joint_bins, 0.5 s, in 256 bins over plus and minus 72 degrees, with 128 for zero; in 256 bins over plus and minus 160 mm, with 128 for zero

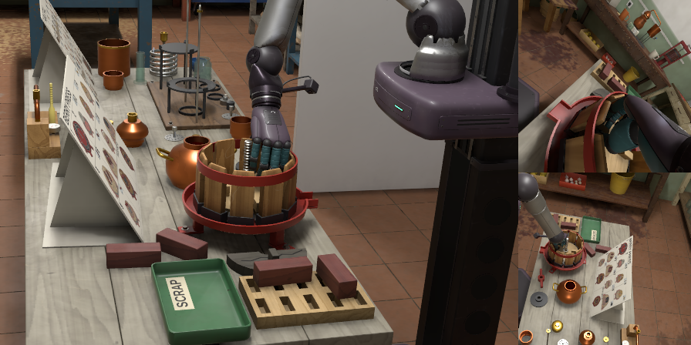R joints 46 53 29 120 29 27 -147, 379 3 115, 11 1 -99, -3 100 1, 9, tips 16 35 124, 21 59 125, 4 59 125, -12 54 121, -28 55 110. Torso joints 773. Base. Camera 832 1543 799, -25 -89 -39, -97 24 6

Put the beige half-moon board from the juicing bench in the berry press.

128 131 127 127 128 127 127 0 127 119 131 128 132 130 128 132 130 128 128 128 128 128 128 128 128 128 128
